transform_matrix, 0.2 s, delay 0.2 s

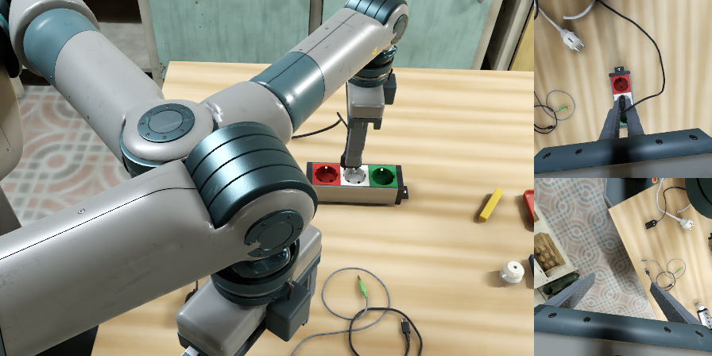R 665 9 252, 0 0 -100, 0 100 0, 128. L 530 444 95, -1 0 -100, -55 84 0, 13. Camera 824 -180 801, -40 53 -75, 80 60 -1
right matrix: -1.000 0.001 -0.003 0.665 0.001 1.000 -0.002 0.009 0.003 -0.002 -1.000 0.252; gripper: 0.128
left matrix: -0.835 -0.550 -0.010 0.530 -0.550 0.835 -0.002 0.444 0.009 0.004 -1.000 0.095; gripper: 0.013

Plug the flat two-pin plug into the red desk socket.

right matrix: -1.000 0.001 -0.001 0.665 0.001 1.000 -0.001 0.009 0.001 -0.001 -1.000 0.252
left matrix: -0.835 -0.549 -0.044 0.499 -0.548 0.836 -0.028 0.425 0.052 0.001 -0.999 0.093; gripper: 0.000
